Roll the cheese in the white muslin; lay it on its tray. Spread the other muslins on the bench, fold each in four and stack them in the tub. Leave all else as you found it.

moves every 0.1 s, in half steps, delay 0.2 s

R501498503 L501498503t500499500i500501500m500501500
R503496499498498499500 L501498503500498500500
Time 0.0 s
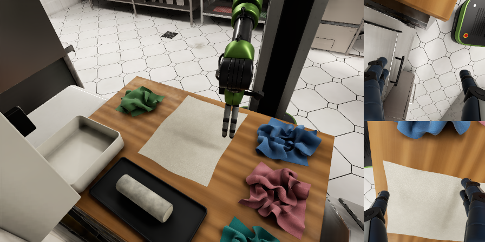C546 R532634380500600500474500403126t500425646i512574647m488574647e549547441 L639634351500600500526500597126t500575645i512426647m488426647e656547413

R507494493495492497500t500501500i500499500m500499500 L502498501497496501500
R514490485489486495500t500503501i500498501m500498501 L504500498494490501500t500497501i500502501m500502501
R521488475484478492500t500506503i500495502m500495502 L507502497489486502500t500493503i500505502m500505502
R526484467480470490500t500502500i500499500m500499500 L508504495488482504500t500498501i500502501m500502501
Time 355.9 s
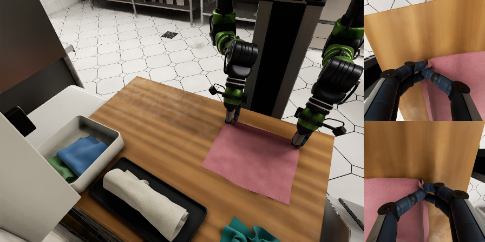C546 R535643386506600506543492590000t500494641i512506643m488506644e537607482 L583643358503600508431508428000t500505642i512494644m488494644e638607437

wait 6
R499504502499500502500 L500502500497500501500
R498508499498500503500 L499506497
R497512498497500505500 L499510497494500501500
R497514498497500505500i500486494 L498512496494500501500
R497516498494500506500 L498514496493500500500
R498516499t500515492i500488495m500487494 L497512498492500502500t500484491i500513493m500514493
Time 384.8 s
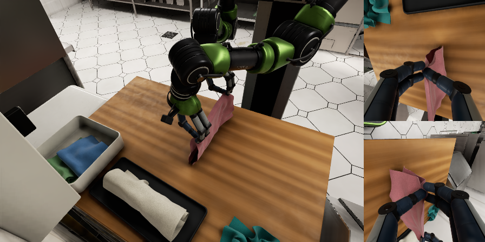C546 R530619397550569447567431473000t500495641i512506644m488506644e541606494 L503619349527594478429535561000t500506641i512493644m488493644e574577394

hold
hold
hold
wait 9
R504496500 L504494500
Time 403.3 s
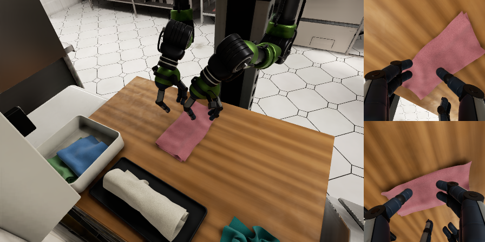C546 R484628394509599495574497568043t500470646i512529647m488529647e493605489 L508628378494600503401494487043t500530646i512471647m488471647e579606442

R543498478 L543498478 B500481501
R542498479 L542498479 B500482501
R542498479 L540498478 B500482500
R543498478 L543498478 B500482499
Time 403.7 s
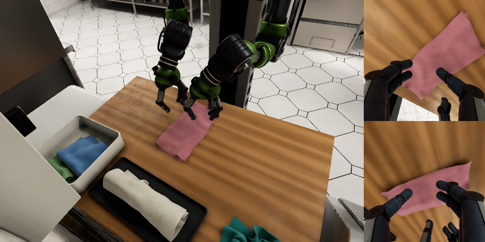C546 R484629394509599495574497568043t500470646i512529647m488529647e487604489 L508628378494600503401494487043t500530646i512471647m488471647e574606445

R542500479 L540498478 B500482500
R540498478 L540498478 B500482500
R539498480 L539498480 B500482500
R539498480 L539498480 B500483500
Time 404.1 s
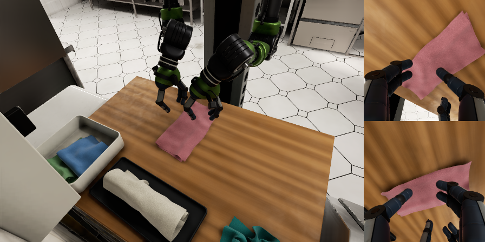C546 R484629394509599495574497568043t500470646i512529647m488529647e483603489 L508628378494600503401494487043t500530646i512471647m488471647e569606449

R538498482 L539500480 B500484500
R539498480 L539500480 B500484500
R538500482 L538500482 B500484500
R536498481 L535498482 B500484500
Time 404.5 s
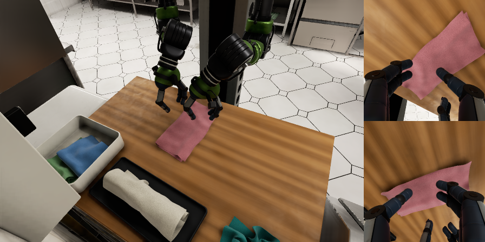C546 R484628394509599495574497568043t500470646i512529647m488529647e478602489 L508628378494600503401494487043t500530646i512471647m488471647e564606451

R534498481 L535498482 B500484500
R532498483 L532498483 B500485500
R532498483 L532498483 B501486500
R531498484 L531498484 B501486500
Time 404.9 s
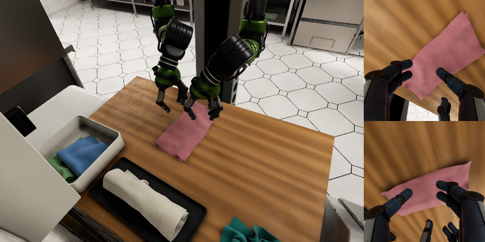C546 R484628394509599495574497568043t500470646i512529647m488529647e475601489 L508628378494600503401494487043t500530646i512471647m488471647e558606454

R531500484 L532500483 B500486500
R530500486 L530500486 B499487500
R529498488 L529498488 B500488500
R529498488 L529498488 B500488500
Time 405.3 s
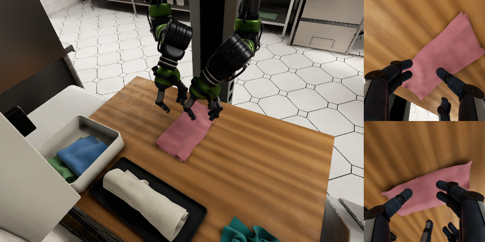C546 R484629394509599495574497568043t500470646i512529647m488529647e472599488 L508628378494600503401494487043t500530646i512471647m488471647e554606455

R528498487 L526498486 B500488500
R525498487 L523498486 B500489500
R522498488 L522498488 B500490500
R521498490 L521498490 B500491500
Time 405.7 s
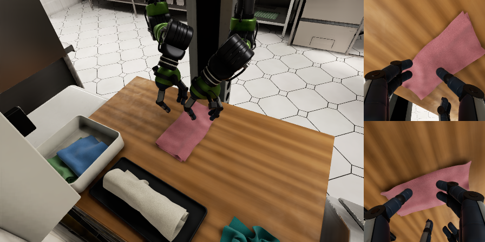C546 R484629394509599495573497568043t500470646i512529647m488529647e469598488 L508628378494600503401494487043t500530646i512471647m488471647e550605457

R521498490 L522498492 B500491500
R520498491 L520498491 B500492500
R517498492 L517498492 B500492500
R516500494 L516498494 B500493500
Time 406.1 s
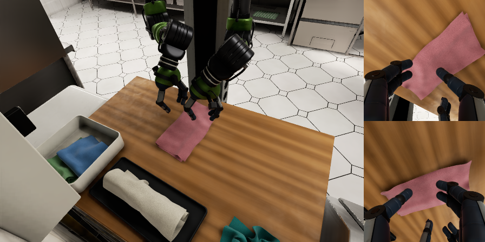C546 R484628394509599495574497568043t500470646i512529647m488529647e467597488 L508628378494600503401494487043t500530646i512471647m488471647e547605457

R513498494 L515498495 B500493500
R512498496 L512498496 B500494500
R512498496 L512498496 B500495500
R509498497 L509498497 B500496500
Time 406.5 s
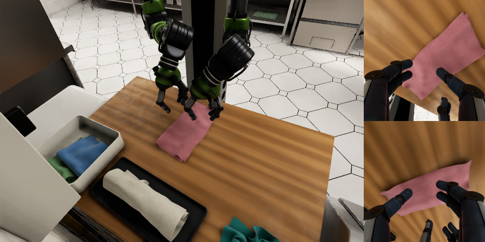C546 R484629394509599495574497568043t500470646i512529647m488529647e466596488 L509628378494600503401494487043t500530646i512471647m488471647e545605458

R508498498 L509498497 B500497500
R507498500 L507498497 B500497500
R504500500 L506498499
R504500500 B500498500
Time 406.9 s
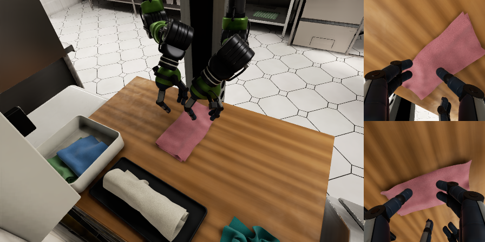C546 R484628394509599495574497568043t500470646i512529647m488529647e465595488 L509628378494600503401494487043t500530646i512471647m488471647e543605458

hold
R502498501
hold
hold
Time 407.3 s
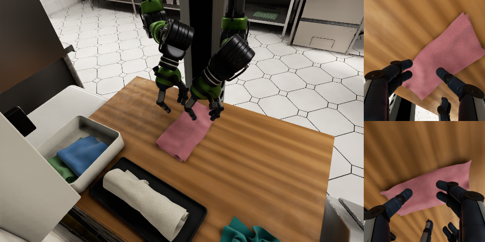C546 R485629394509599495574497568043t500470646i512529647m488529647e465595488 L509628378494600503401494487043t500530646i512471647m488471647e543605458

R501498503500498500500t500499500i500501500m500501500 L501498503500494500500t500501500i500499500m500499500
R501500503500494500500 L500498504501488498500
R502500504500490500500 L500500504504478498500
R503502502501486498500 L498502506505470496500
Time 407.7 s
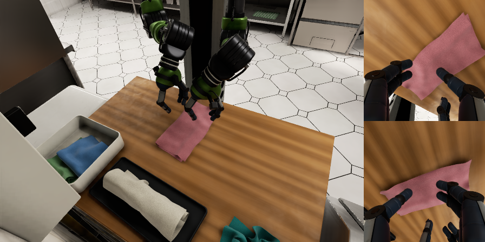C546 R485628394509599495573497568043t500469646i512530647m488530647e465595488 L509628378494600503401494486043t500531646i512470647m488470647e543605458

R503504502501482498500 L498504506507464497500
R504506500501480498500 L498506506505458496500
R506510502501480498500 L498510506505456496500
R507512500500482500500 L498512506505454496500
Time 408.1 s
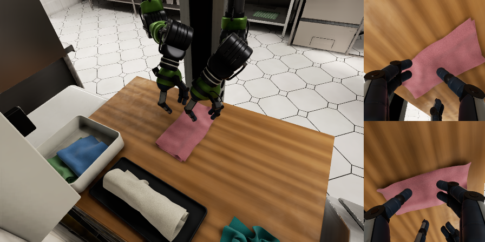C546 R485629394510599496568496573044t500469646i512530647m488530647e465595488 L509629378495600505405497470044t500531646i512470647m488470647e543605460

R507514500498482499500 L497514505505454496500
R507516500498482499500 L497518505503454495500
R506518499498482499500 L497520505503454495500
R506522499498484499500 L497522505502456497500
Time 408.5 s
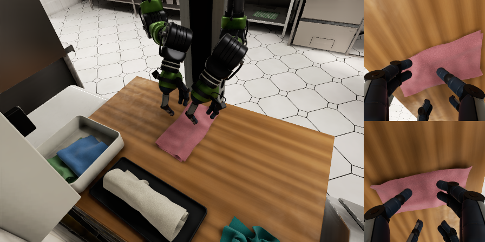C546 R487631393511599498560495580044t500469646i512530647m488530647e465595488 L509631379496600507415500448044t500531646i512470647m488470647e543606463

R506526499498486499500 L497526505502456497500
R506532499497488501500 L496532507499460497500
R506532499499490502500 L494532506499466497500
R504528500500492500500 L495528504499474497500
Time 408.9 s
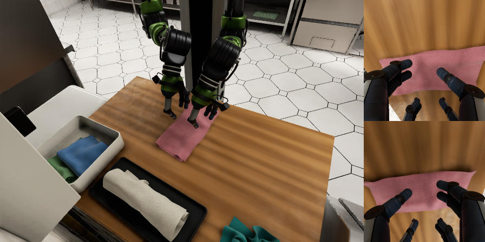C546 R488635393511599498553496585044t500469646i512530647m488530647e464596489 L508635379496600508430503429044t500531646i512470647m488470647e543606466

L498518503
R501508503
R499502502
hold
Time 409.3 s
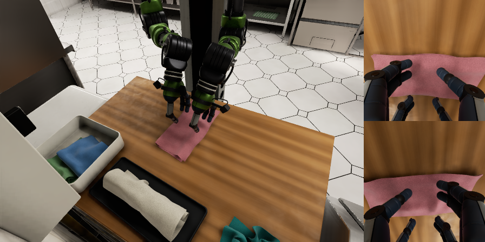C546 R488639392511599499549496587044t500469646i512530647m488530647e464596490 L508639380496600508440504420044t500531646i512470647m488470647e544607469

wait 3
L498498503
R497498505 L495498504
hold
hold
R498498503
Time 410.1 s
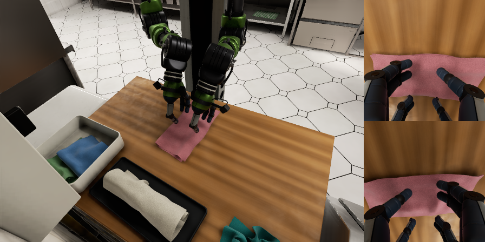C546 R488639392511599499549496587044t500469646i512530647m488530647e464596490 L508639380496600508441504420044t500531646i512470647m488470647e544607470

hold
hold
R501512503 L501512503
R502524501 L501524503
R502526501 L501526503
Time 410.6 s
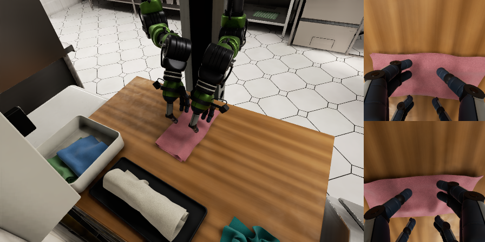C546 R488639393511599499549496587044t500469646i512530647m488530647e464596490 L507639380496600508441504420044t500531646i512470647m488470647e544607470

R502520501 L501520503
R501514503 L501514503
R501514503 L501514503
R500514504 L501514503
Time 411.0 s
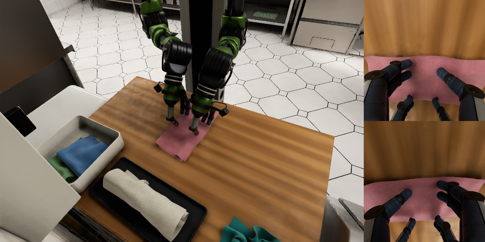C546 R488643392511599499549496587044t500469646i512530647m488530647e464596490 L507643380496600508441504419044t500531646i512470647m488470647e544607470

R499514502 L499514502
R499512502 L499512502
R499512502 L499510502t500501500
R501512503500500500500t500499500 L501510503
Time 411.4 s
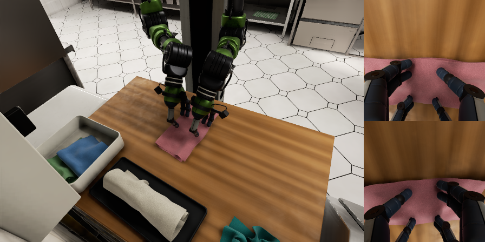C546 R488645392511599498549496587044t500469646i512530647m488530647e464596490 L507645380496600507441504420044t500531646i512470647m488470647e544607471

hold
Rt500500501i500499500m500499500 Lt500499500i500502500m500501500
Rt500500501i500498500
Rt500502500m500497499 Lt500498500m500502500
R500510504t500508498i500493498m500493498 Lt500491499i500507499m500507499
Rt500513496i500489497m500489497 Lt500485496i500512497m500511497
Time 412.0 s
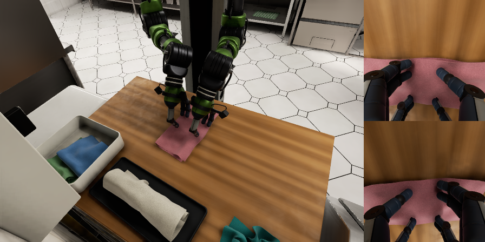C546 R488645392511599497549497587043t500470645i512530647m488530647e464596490 L507645380496600507441503419044t500530645i512469646m488470647e544607471

Rt500512497i500490498 Lt500485496i500513498m500512497
Rt500511498i500490499m500491499 L500508504t500489497i500510498m500509498
Rt500505500i500494500m500495500 Lt500497500i500505500m500504500
Rt500500501i500497501m500498501 Lt500501502i500502501m500501501
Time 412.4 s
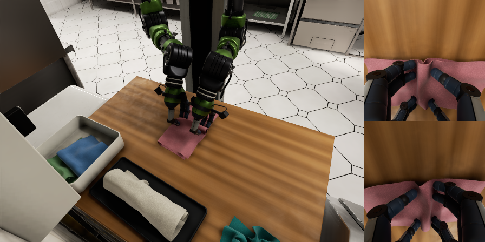C546 R488646392511599498549497587024t500481642i512522644m488520644e464597490 L508646380496600507441503419021t500518642i512478644m488480644e544607471

Ri500500502m500500501 Lt500503502i500500502m500499501
Rt500495502i500503502m500503501 Lt500506502i500497502m500497501
Rt500492503i500505502m500506501 Lt500509503i500495503m500494502
Rt500492503i500506502m500507502 Lt500509503i500494503m500493502
Rt500492503i500507502m500505501 Lt500509503i500493503
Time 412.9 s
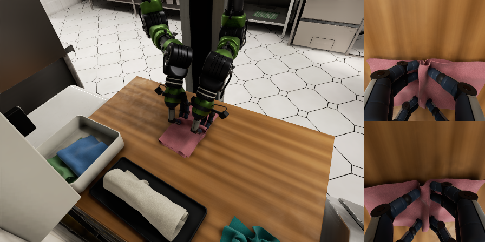C546 R489646392511599498549496587017t500483643i512518645m488517645e464596490 L508646380496600507441504419016t500516643i512483644m488483645e544607471

Rt500491503i500506502 Lt500509502i500493502m500496501
Rt500493502i500504502m500499500 Lt500506502i500494502m500499500
Rt500493502 Lt500505502i500495502
Rt500494502 Lt500503501i500496502
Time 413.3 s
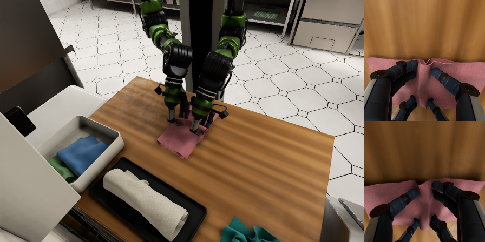C546 R488645392511599498549497587027t500479645i512522646m488524647e464596490 L507646380496600507441503420027t500522645i512479645m488477647e544607471

Lt500498499i500501500m500503499
Rt500494502 Lt500495499i500503500m500505499
hold
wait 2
Ri500502501 Lt500500501
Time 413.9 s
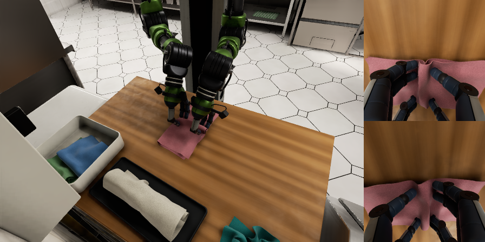C546 R488645392511599497549497587028t500477645i512522647m488522647e464596490 L507646380496600507441503419021t500518644i512480645m488481646e544607471

Lt500501501i500501501
Lt500502501i500500501m500499501
Rt500498501i500500501 Lt500501501i500501501m500500501
Rt500505499i500496499m500496499
Rt500510497i500492498m500492498
Rt500513496i500490497m500490497
Rt500512496i500489497m500490497 Lt500499500i500502500m500502499
Rt500509497i500491498m500492498 L501508503t500496499i500505500m500504499
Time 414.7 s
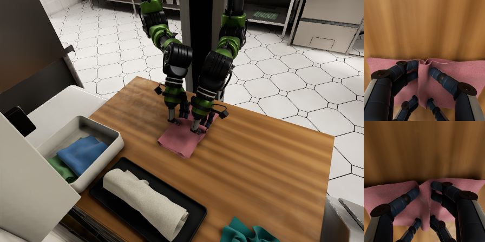C546 R488646392511599498549497587017t500483644i512518645m488517645e464596490 L507646380496600507441503419019t500518645i512481646m488481646e544607471

Rt500509497i500490498m500493498 Lt500493498i500507499m500507498
Rt500509497 Lt500488495i500511497m500510497
Rt500512495i500487496m500492497 Lt500484493i500514496m500514495
Rt500513494i500486495m500491497 Li500512496m500513495
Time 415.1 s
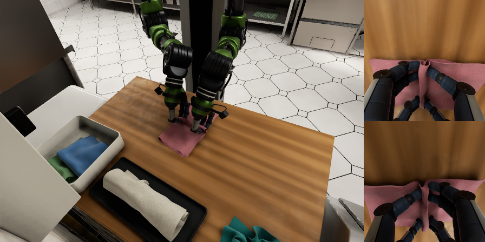C546 R489646392511599498549496587007t500489642i512515645m488511644e464596490 L507646380496600507441504419010t500513643i512486645m488486645e544607471

Rt500512495 Lm500511496
R498504503t500513493i500487495m500489496 L501502503t500487494i500510497m500513495
Rt500513494
Rt500515492i500485494m500487495 Lt500484492i500512495m500515494
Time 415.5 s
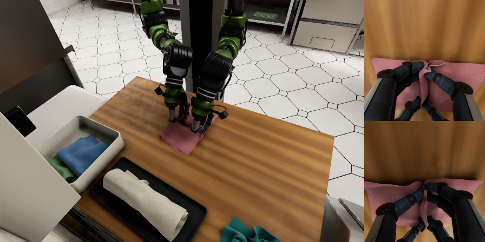C546 R489646392511599498549496587001t500492641i512511644m488509643e464596490 L507646380496600507441504420001t500509641i512492643m488488644e544607471

Rt500516492 Lt500483491i500513494m500516493
Ri500485494 Lm500517493
Rm500486495
hold
Rt500517491i500484493 Li500513494
Rm500486494
hold
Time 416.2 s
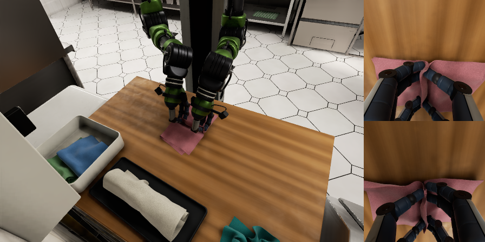C546 R489646392511599498549496587000t500492641i512510644m488509644e464596490 L507646380496600507441503420000t500507641i512493643m488490645e544607471

hold
R497492505 L501492503
R497480505 L501478503499502502500
R498458503499502502500 L498456503498504503500t500483491
R498438503 L498436503497506505500
R498420503496504502500 L495420504496508507500
R496412502496504502500 L492410505496508507500
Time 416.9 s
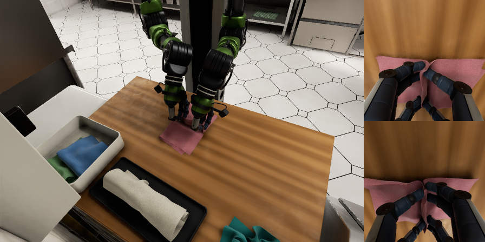C546 R488643392511599498549497587000t500492641i512510644m488509644e464597490 L507643380495600507440503420000t500507641i512493643m488490645e544607471

R492408502495504504500 L489406502494510506500
R487408501495504504500 L484404502494510506500
R479410503496506507500 L477408502494512506500
R470416507496508507500 L467414503493514507500
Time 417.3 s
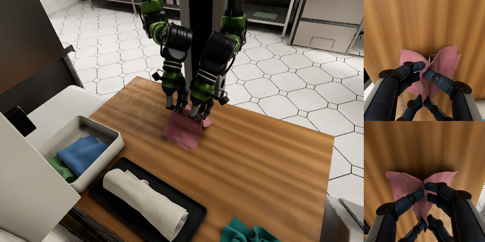C546 R488629392509599495551499586000t500492641i512510644m488509644e464596489 L506629380492600504436498423000t500507641i512493643m488490645e544607469

R450432511496510507500 L449432505495516508500
R434450514496510507500 L432450509495518508500
R420468517496512507500 L420466510496516507500
R413478518498512506500 L410478514496516507500
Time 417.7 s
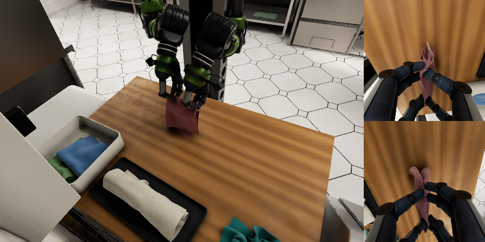C546 R483617393506600492555503584000t500492641i512510644m488508644e465595488 L500617380489599501431493428000t500507641i512493643m488490645e542606464

R410484518498510506500 L409484513497514508500
R410488518500510504500 L408488514497514508500
R410494518498510503500 L407492512497514508500
R411496517497510505500 L407496512496514507500
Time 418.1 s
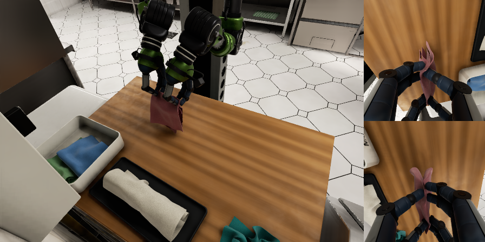C546 R469613395502600491559506580000t500492641i512510644m488509644e461596489 L487613381485599501425489434000t500507641i512493643m488490645e539605460

R409498515497510505500 L407498512495512508500
R408500514498510506500 L407500512495512508500
R409502513498510506500 L406502509495510508500
R411502512497510508500 L407504507495510508500
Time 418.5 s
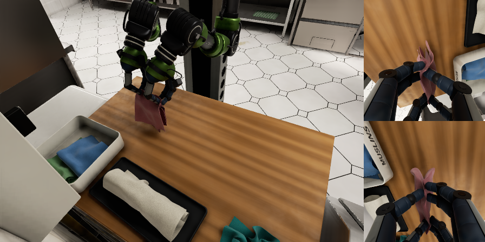C546 R455613397500599489563508577000t500492641i512510644m488509644e456598492 L472613382482598500421485440000t500507641i512493643m488490645e535604458

R414504511497508508500 L412506508495510508500
R420506510498508506500 L417506506496510507500
R432506509498506506500 L432508506498508506500
R450506508 L449506505498506506500
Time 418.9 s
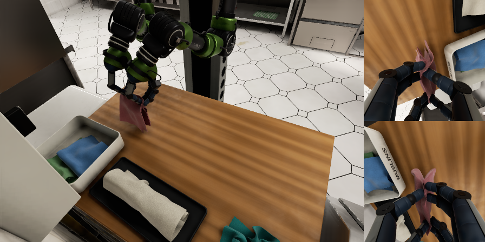C546 R441613398496599488567511574000t500492641i512510644m488509644e452599494 L458613383478598498419481445000t500507641i512493643m488490645e530603456

R470504507 L469504504
hold
hold
hold
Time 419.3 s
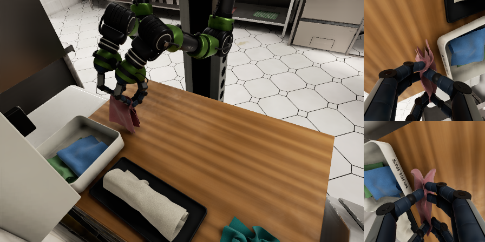C546 R433614398494599488568513572000t500492641i512510644m488509644e450600495 L449614384475597498417478448000t500507641i512493643m488490645e527602454

hold
hold
hold
R499498502
